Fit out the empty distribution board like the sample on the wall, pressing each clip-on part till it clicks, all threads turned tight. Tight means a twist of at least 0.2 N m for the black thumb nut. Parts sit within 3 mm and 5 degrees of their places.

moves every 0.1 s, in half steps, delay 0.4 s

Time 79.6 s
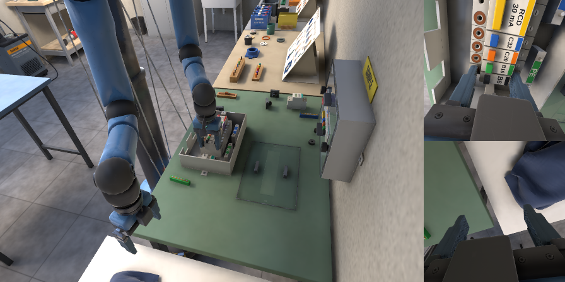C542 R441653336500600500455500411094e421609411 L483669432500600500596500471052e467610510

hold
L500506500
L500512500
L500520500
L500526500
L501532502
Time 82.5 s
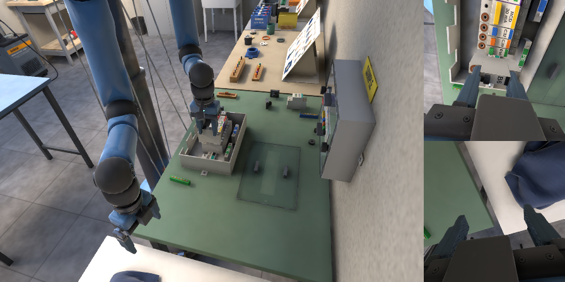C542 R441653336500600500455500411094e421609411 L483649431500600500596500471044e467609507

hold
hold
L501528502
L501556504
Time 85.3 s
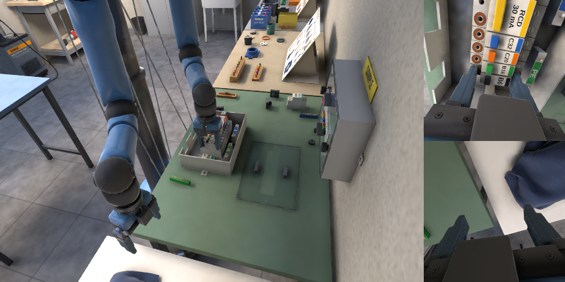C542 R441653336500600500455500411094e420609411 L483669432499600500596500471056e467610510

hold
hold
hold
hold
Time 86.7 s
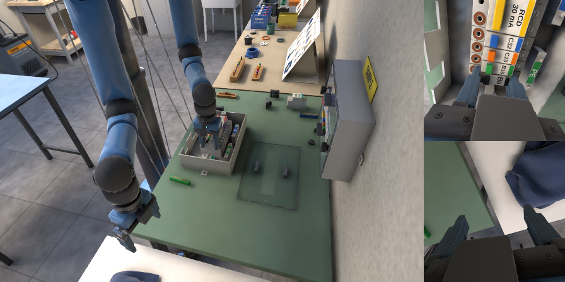C542 R441653336500600500455500411094e421609412 L483669432500600500596500471044e467609509

L500546500
hold
hold
L501546502
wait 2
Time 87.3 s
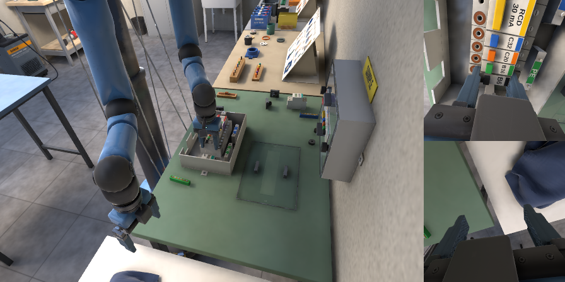C542 R441653336500600500455500411094e421609412 L483669431500600500596500471044e467609509

L501526502
L501504502
L500482500
L500458500
L500438500
L497438503
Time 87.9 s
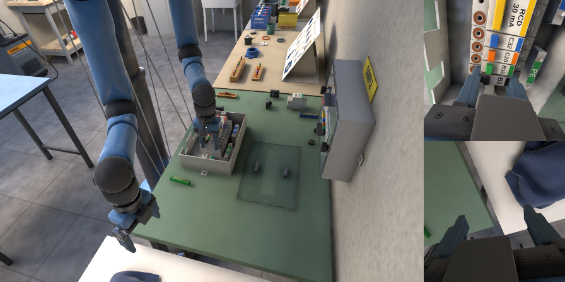C542 R441653336500600500455500411094e420609411 L483669432500600499596500471044e467610510

L497446503
L500448500
L501454496
L500462492
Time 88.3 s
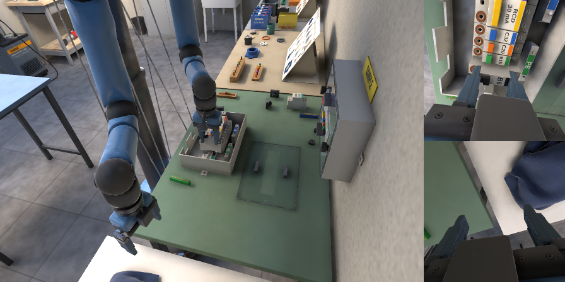C542 R441653336500600500455500411094e421609411 L483659432499600500596500471044e467610509

L498478494
hold
hold
hold
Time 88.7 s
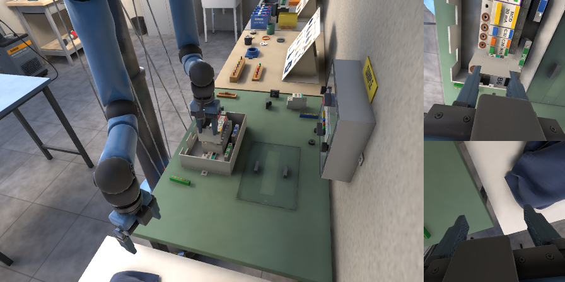C542 R441653336500600500455500411094e421609411 L483649431499600500596501471044e467609507

hold
hold
hold
L500502500
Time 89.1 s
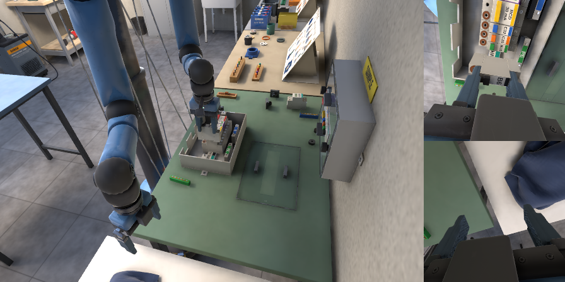C542 R441653336500600500455500411094e421609411 L482648431499600500596500471044e467609507

hold
hold
hold
L520492513500506500500
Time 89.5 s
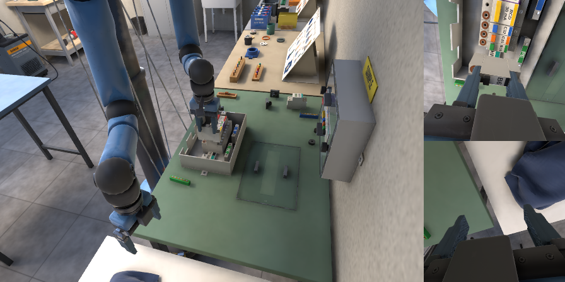C542 R441653336500600500455500411094e421609411 L483648431499600500596501471044e467609507

L542484526500516500500
L560486540498524501500
L573494549498528501500
L585498556500532500500
L593500560500536500500
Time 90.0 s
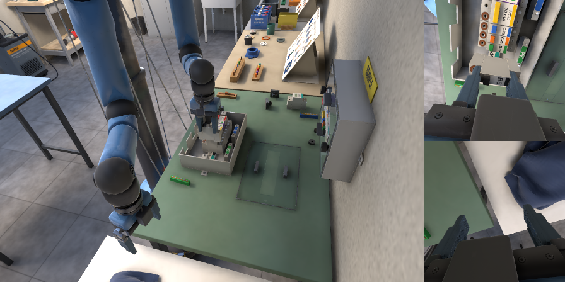C542 R441653336500600500455500411094e421609411 L485647432499600500594500467044e468609508

L595498562498538501500
L597500561500540500500
L597502561499540498500
L597504561500538500500
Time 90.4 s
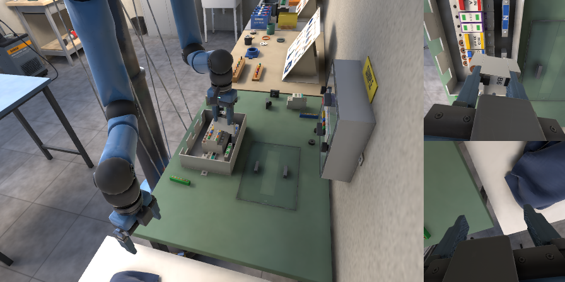C542 R441653336500600500455500411094e420609411 L502646443498600499585501447044e472610514

L587520555500534500500
L574536546500530500500
L552550534500522500500
L532560520500512500500
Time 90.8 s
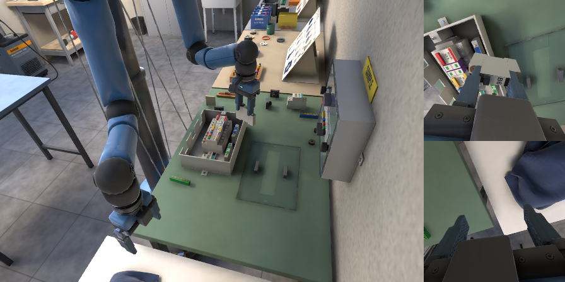C542 R441653336500600500455500411094e420609411 L523646457497600498565500424044e477610517

L515566509502506499500
L505566503
L502558499499502498500
L500544500
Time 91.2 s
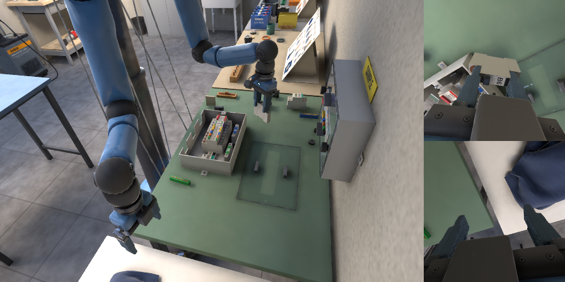C542 R441653336500600500455500411094e421609411 L538655466496600499549501413044e480610518

L498524501
L498508501
L500502500
hold
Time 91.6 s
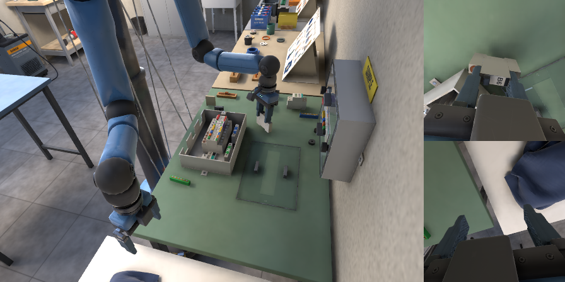C542 R441653336500600500455500411094e421609411 L539669467496600499547501412044e480610518

hold
hold
L500502500501500502514
hold
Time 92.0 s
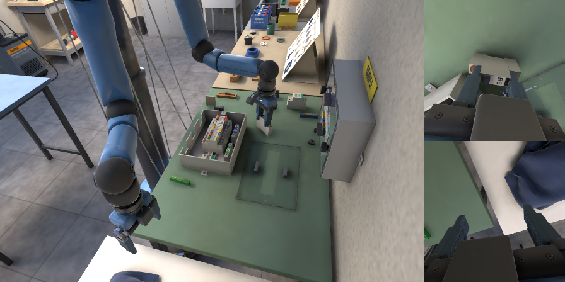C542 R441653336500600500455500411094e421609411 L539671467497600499547500412044e480610519

L500500500
hold
hold
hold
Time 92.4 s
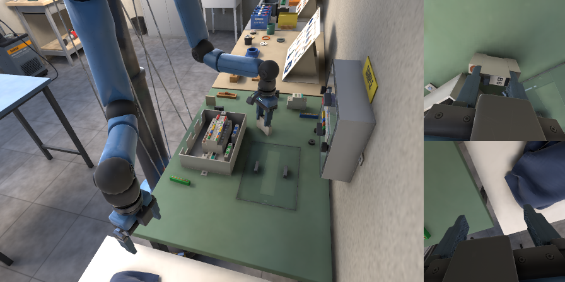C542 R441653336500600500455500411094e421609411 L539671467496600499547501412044e480610518

hold
hold
L501498502
L500496500
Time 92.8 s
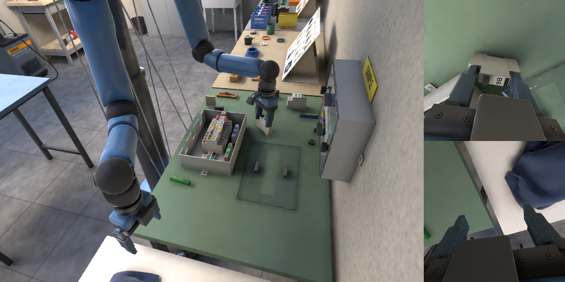C542 R441653336500600500455500411094e421609411 L539671467496600499547501412058e480610518

L500496500
L500496500
L500482500499500498500
L500458500501500496500
L501444502501500496500
L501444502501500496500
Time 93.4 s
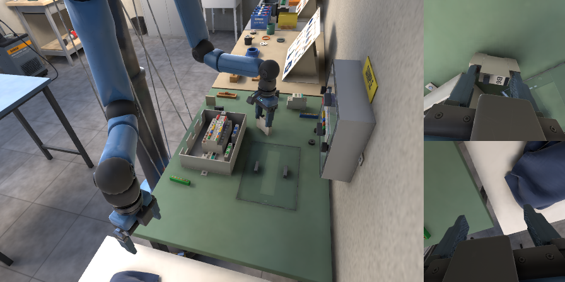C542 R441653336500600500455500411094e421609411 L539670467496600499547501412058e480610518

L500458500501500496500
L500480500
hold
hold
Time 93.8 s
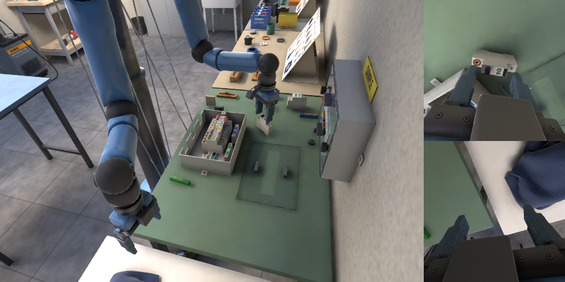C542 R441653336500600500455500411094e421609411 L539661467499600499547500412058e479610519

hold
L498530499
L497558497501498502500
L498560499
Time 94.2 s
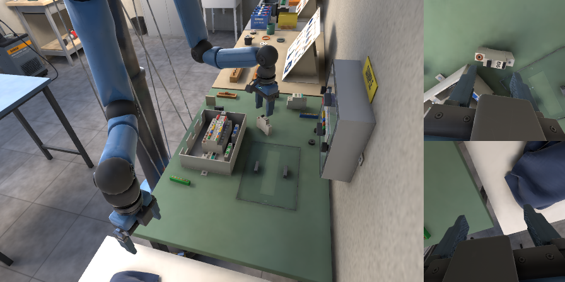C542 R441653336500600500455500411094e421609411 L539657467500600500547499412058e479610519

L500548500500500500474
L498528501
L498510501
hold
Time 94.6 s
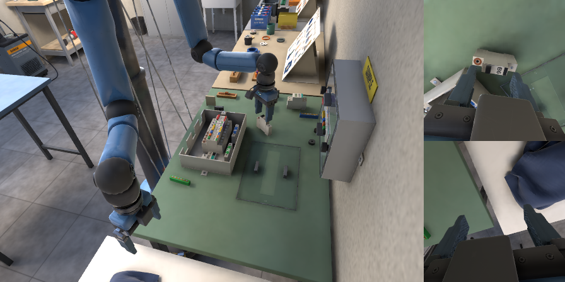C542 R441653336500600500455500411094e421609411 L539666467499600500548500412058e479610519

hold
hold
L500494500
L502474499
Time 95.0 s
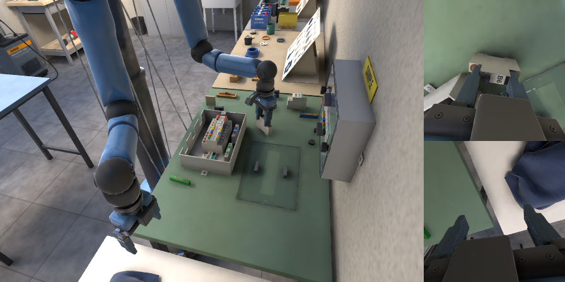C542 R441653336500600500455500411094e421609411 L539670467500600500548500412044e479610519

L499446498
L490416492500496500500
L476402486500490500500
L451416470500480500500
L425440452500472500500
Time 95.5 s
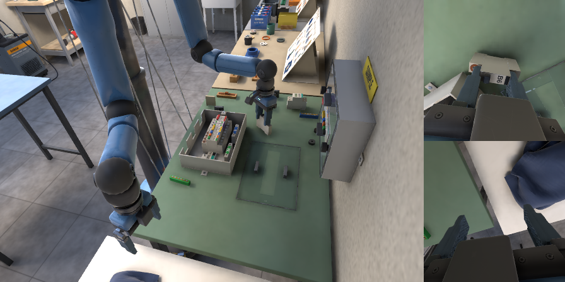C542 R441653336500600500455500411094e421609411 L539667467500600500548500412044e479610519

L408468442500466500500
L401488439500462500500
L401498437500460500500
L401500437501460502500
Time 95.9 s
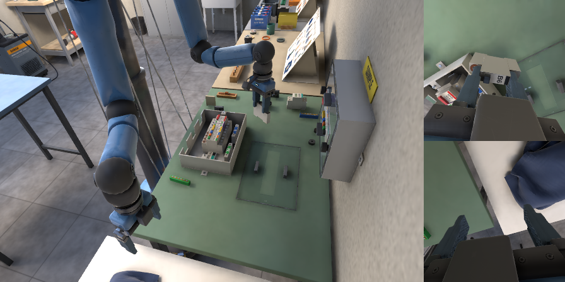C542 R441653336500600500455500411094e421609411 L531648462500600500557500418044e477610517

L403500439501460502500
L406500440499462502500
L413502445498466501500
L421504451500470500500
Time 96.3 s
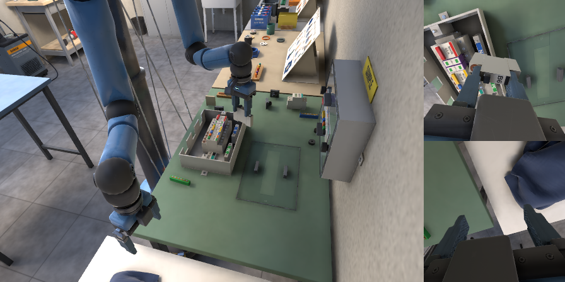C542 R441653336500600500455500411094e421609411 L510646448501600500578500437044e472610514

L438508461500476500500
L455510473498482501500
L478508487499490502500
hold
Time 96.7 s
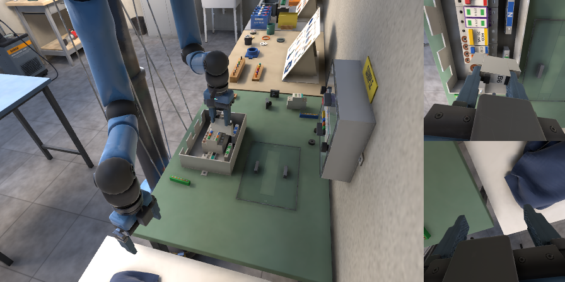C542 R441653336500600500455500411094e421609411 L490646436500600500592500460044e469609509

L500498500500500500500
hold
L500504500
L500528500
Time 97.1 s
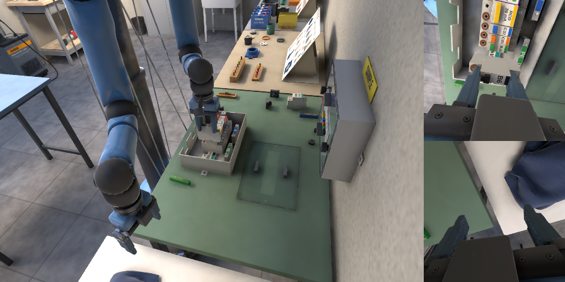C542 R441653336500600500455500411094e421609411 L482648431500600500596500471044e467609507

L501552502
L503566503
L502566501
L501554502
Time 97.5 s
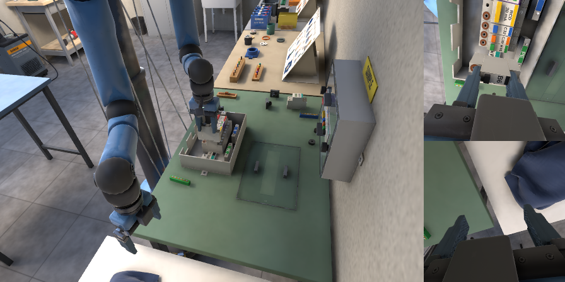C542 R441653336500600500455500411094e421609411 L482649431500600500596500471044e467609507

L499540504498500499500
L501528504
L501522502
L500520500
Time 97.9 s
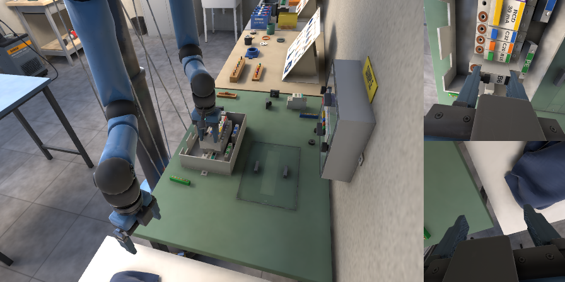C542 R441653336500600500455500411094e421609411 L483663431500600500596500471044e467610509

L500526500
L500534500
L500538500
L500536500
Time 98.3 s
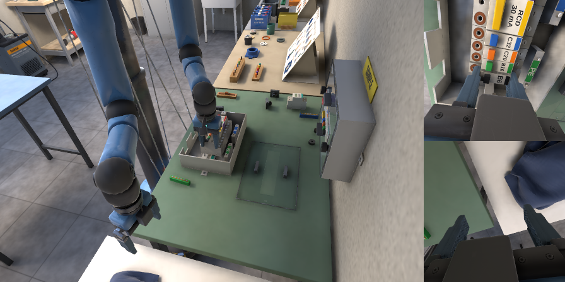C542 R441653336500600500455500411094e421609411 L483668432500600500596499471044e467610510

L500534500500500500512
L500518500
L498502501
L499494498
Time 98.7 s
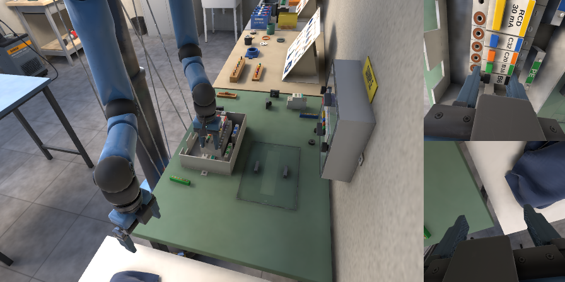C542 R441653336500600500455500411094e421609412 L483669432500600500596499471044e467609509

hold
hold
hold
hold
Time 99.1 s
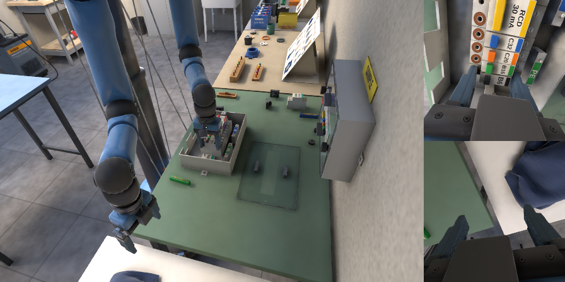C542 R441654335500600500455500411094e420609411 L483669431500600501596500471056e467610510

hold
hold
hold
hold
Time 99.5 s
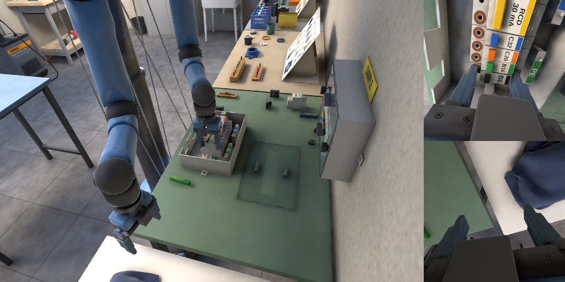C542 R441653336500600500455500411094e420609411 L483669432501600500596499471056e467610510

hold
L499498502
hold
hold
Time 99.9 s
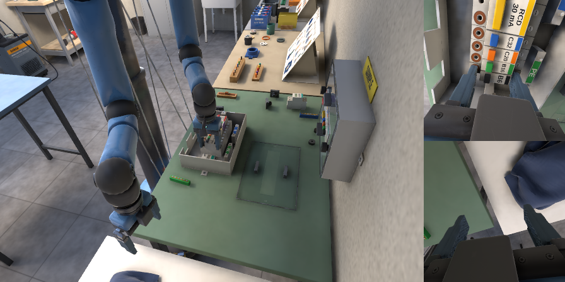C542 R441653335500600500455500411094e421609411 L483669431500600500596500471056e467610510

hold
L502470501
L508440506500500500504
L531424523
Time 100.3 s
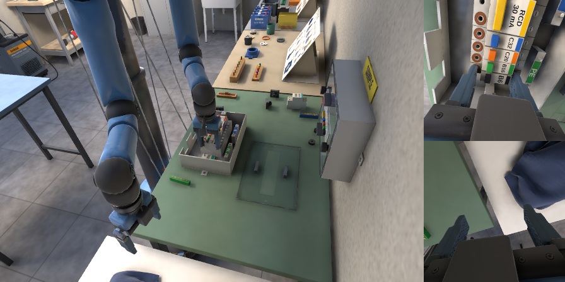C542 R441653336500600500455500411094e421609411 L483668432500600500596499471056e467610510

L556424541
L580452559500498500500
L596484572
L603504576
